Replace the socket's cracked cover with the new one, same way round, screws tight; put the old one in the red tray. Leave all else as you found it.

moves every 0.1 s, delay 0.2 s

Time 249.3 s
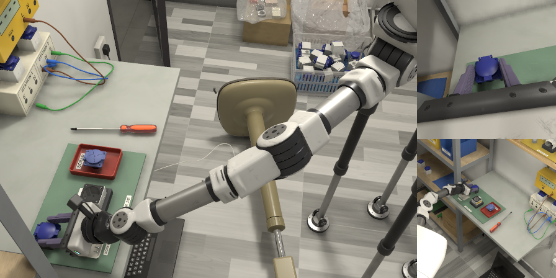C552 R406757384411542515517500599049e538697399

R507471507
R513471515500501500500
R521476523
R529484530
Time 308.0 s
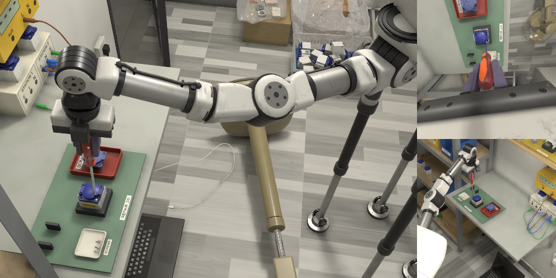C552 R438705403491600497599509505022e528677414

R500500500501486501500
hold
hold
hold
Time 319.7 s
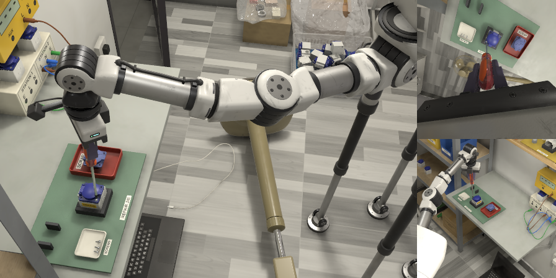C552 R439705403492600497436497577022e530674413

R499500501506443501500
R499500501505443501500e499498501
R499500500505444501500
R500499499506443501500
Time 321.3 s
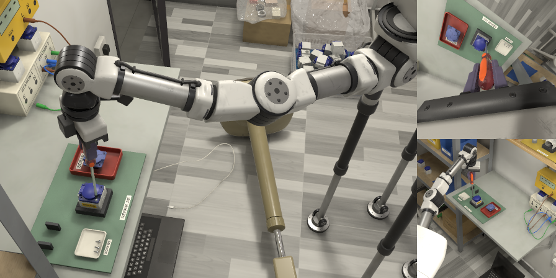C552 R438705403491600497564503424022e529676414

R501500499505443501500
R501500500506443501500
R501500501505447501500
R501500500503466500500
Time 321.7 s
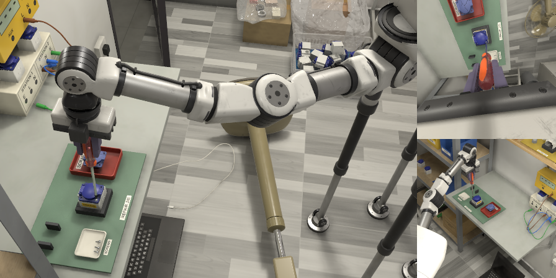C552 R439705403491600497600509495022e529677414

R500499500501486500500
R500499500
hold
hold
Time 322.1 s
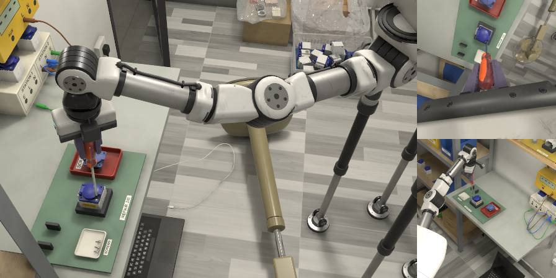C552 R439705403492600497589509544022e528678414

R499500499
hold
R499500500
R499502500
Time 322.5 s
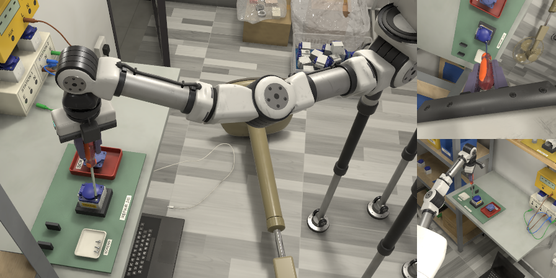C552 R438705403491600497589509545022e528678414

R499504500
R500507500
R500508500
R499509499500503500500e502502496
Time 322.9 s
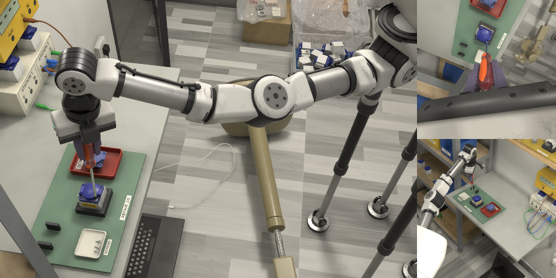C552 R438707403491600497589509544022e528678415

R498509499498522499500
R497509499496543499500
R497509500495555499500
R497509500495557499500
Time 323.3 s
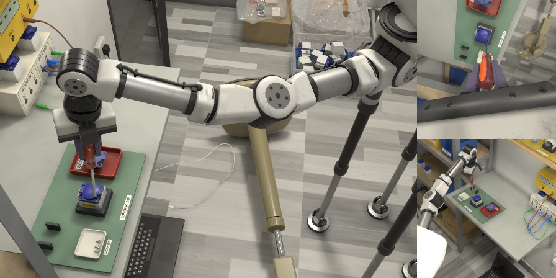C552 R438707403491600497596510526022e529678414

R497509500494558499500
R497509501494558499500
R497509501494558498500e501499500
R498509500495559498500e502499499
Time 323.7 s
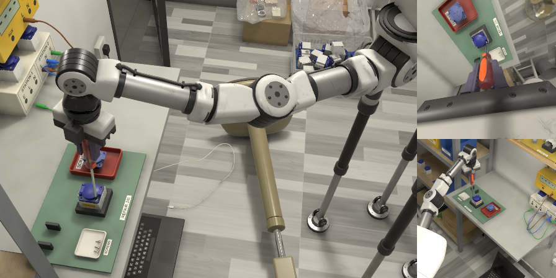C552 R438707403491600496580505441022e528678414

R498510500495559498500e502501498
R499510500495558498500
R499510501495558498500
R499510501495558498500
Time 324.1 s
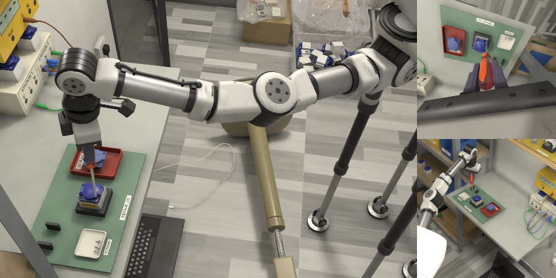C552 R438707403491600497522499402022e529676414

R499510501495559498500
R499510500495559498500
R499510500494558498500e502501497
R499510500494558498500e503500497
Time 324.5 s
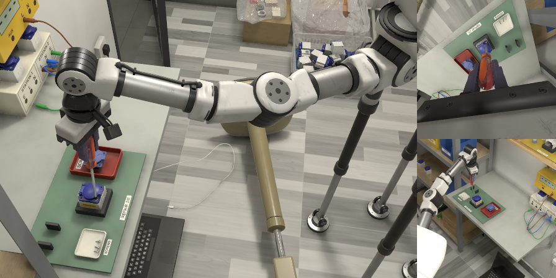C552 R438707403491600497444492417022e529676414

R499510500494558498500
R499509499495558498500
R499509499495558498500
R499509499494559498500
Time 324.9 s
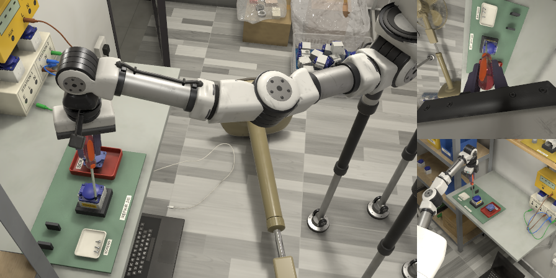C552 R438707404491600497401491494022e529675413

R499509499494559499500
R499509498494558499500e501501495
R498509498495558499500e502501497
R498509499495555499500e502501497
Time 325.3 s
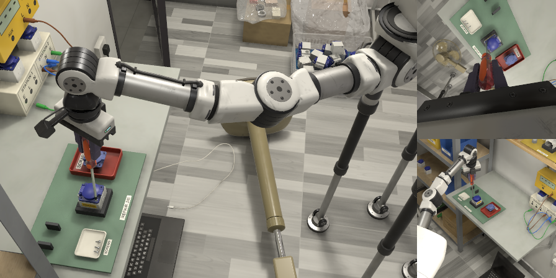C552 R438707404491600497421495561022e530675413

R498509499496536499500
hold
R498509499500503500500
hold
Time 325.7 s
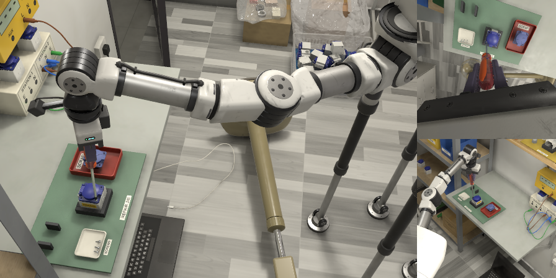C552 R438707403491600496470501595022e530674412

hold
R498505499
R498501500
R499498500500501500500
R500495500500497500500
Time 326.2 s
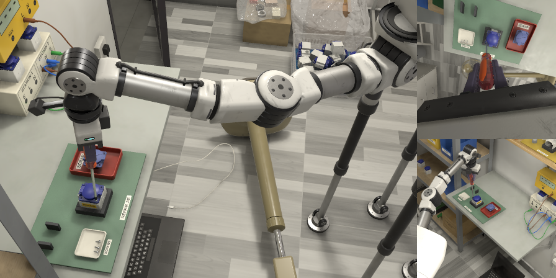C552 R438707403491600497470501595022e530674412

R500495500502478501500
R500497501504457501500
R499501501506446501500
R499501501506444501500
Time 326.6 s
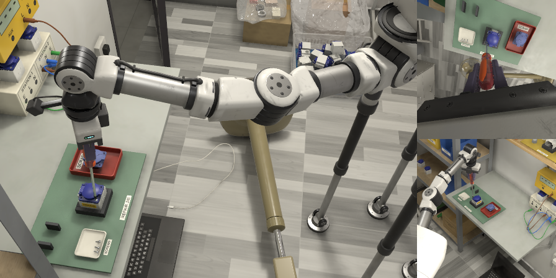C552 R438706403491600497452499588022e530673413

R499500501505443501500e499499502
R499499501505443501500
R499499501506443501500
R499500500506444501500
